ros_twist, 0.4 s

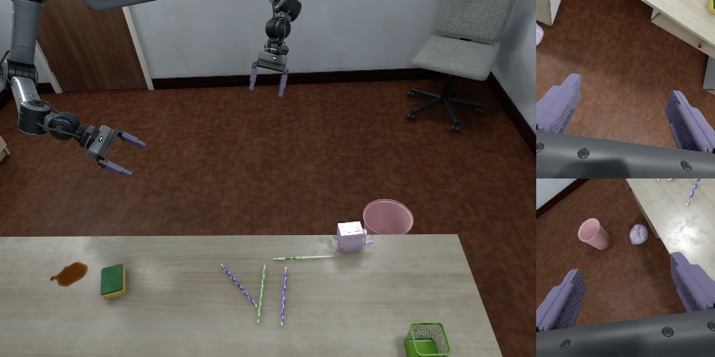R 494 -132 1008, 32 72 -62, 78 -57 -27, 94. L 349 349 1032, 44 -43 -79, -27 -90 33, 94. Base. Camera 1492 -12 1768, -69 20 -70, 35 94 -7

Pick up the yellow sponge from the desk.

right_twist: {linear: {x: 0.030, y: -0.028, z: 0.001}, angular: {x: -0.08, y: 0.01, z: -0.17}}
right_gripper: {position: 0.094}
left_twist: {linear: {x: 0.000, y: 0.000, z: 0.000}, angular: {x: 0.00, y: 0.00, z: 0.00}}
left_gripper: {position: 0.094}
cmd_vel: {linear: {x: 0.000, y: 0.000}, angular: {z: 0.000}}
